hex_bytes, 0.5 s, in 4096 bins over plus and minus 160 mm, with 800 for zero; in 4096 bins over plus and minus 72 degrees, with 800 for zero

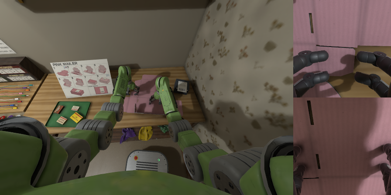R 103 761 442, 0 100 1, -100 0 7, 126, tips 19 -75 146, 18 75 146, -18 74 146, -18 -75 147. L -126 753 528, 10 99 -2, -99 10 8, 39, tips 18 28 131, 18 -28 130, -18 -28 130, -18 28 130. Base. Camera 775, 0 84 54, 100 0 0

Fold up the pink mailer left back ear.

8008008008008008000FA80080C80C80080080080080080080080D8047FE8098787F97F77F1AEC800800800800800800800800800800800800800800800
